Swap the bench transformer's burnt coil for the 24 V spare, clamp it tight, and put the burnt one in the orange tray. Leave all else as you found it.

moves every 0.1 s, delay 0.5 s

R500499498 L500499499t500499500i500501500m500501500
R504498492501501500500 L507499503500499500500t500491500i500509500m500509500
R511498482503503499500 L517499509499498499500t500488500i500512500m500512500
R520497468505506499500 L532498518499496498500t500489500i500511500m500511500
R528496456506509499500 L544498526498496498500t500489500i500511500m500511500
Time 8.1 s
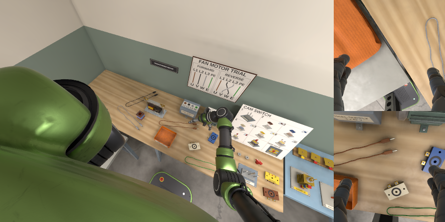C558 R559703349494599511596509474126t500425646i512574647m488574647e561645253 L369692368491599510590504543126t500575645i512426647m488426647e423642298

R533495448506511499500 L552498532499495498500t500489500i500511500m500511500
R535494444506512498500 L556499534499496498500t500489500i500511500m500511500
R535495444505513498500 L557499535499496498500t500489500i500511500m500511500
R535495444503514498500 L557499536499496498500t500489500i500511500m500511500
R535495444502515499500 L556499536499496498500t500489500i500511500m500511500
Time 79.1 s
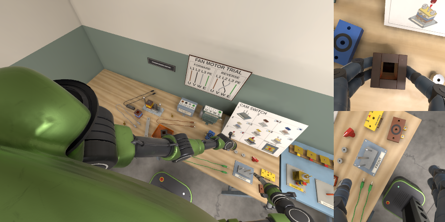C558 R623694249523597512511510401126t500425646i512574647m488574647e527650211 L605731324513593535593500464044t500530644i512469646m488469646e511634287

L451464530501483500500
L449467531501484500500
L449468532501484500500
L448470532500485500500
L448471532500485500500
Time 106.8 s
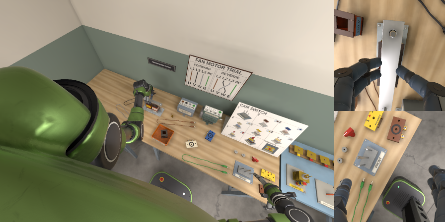C558 R624694249523597512511510401126t500425646i512574647m488574647e528650211 L463710411501600496545503589022t500519644i512480646m488480646e456644312

Lt500506500i500494500m500495500
L500499498t500506500m500495500
Lt500505501
Lt500503501
L500499499
Li500499501
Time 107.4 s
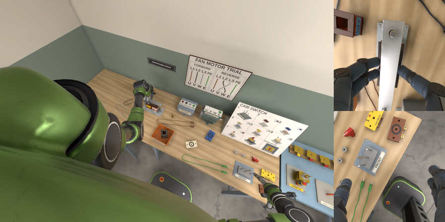C558 R624693249523597512512510401126t500425646i512574647m488574647e528650211 L463710411501600496545503589031t500524644i512475646m488476646e456643312

hold
L499493499500501500500t500496500i500504500m500504500
L498483497500503500500i500505500
L493478493501506500500t500496501i500505500
L484480486501511500500t500496500i500505500m500504500
L473491478501516500500t500498499i500502499m500501500
L461501470501519500500t500491497i500507498m500507499
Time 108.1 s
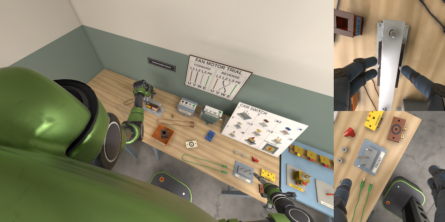C558 R624693249523597512511510401126t500425646i512574647m488574647e528650211 L463710411501600496545503589039t500528645i512472647m488473646e456644311

L455511465501521500500t500498500i500501500m500500501
L452518462500521500500t500494499i500505499m500504499
L452522462500521500500t500503502i500498501m500499501
L452524463500520500500
L452526463501520500500
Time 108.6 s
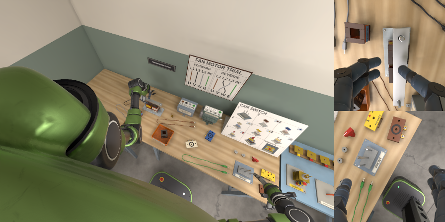C558 R624693249523597512511510401126t500425646i512574647m488574647e528650211 L455704405501600497559502580027t500522644i512479646m488478646e453646306

L453527464501520500500
L453528464501520500500
L454529463500520500500
L455529465500520500500
L459527468501520500500
